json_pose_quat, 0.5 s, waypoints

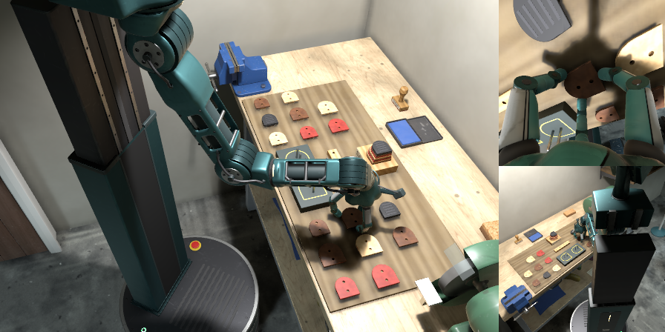R 502 132 877, 0 0 -100, -34 -94 0, 58, tips 0 -36 153, 33 19 152, -33 19 153. Base. Camera 549 -613 1870, -28 60 -75, 91 41 -1
{"arm": {"position": [0.502, 0.132, 0.877], "rotation": [0.001, 0.985, -0.170, 0.001], "gripper": 0.058, "thumb": [0.000, -0.036, 0.153], "index": [0.033, 0.019, 0.152], "middle": [-0.033, 0.019, 0.153]}, "base": [0.000, 0.000, 0.000]}

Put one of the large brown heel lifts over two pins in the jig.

{"arm": {"position": [0.502, 0.132, 0.890], "gripper": 0.039, "thumb": [0.000, -0.008, 0.141], "index": [-0.001, -0.001, 0.135], "middle": [0.002, -0.001, 0.135]}}
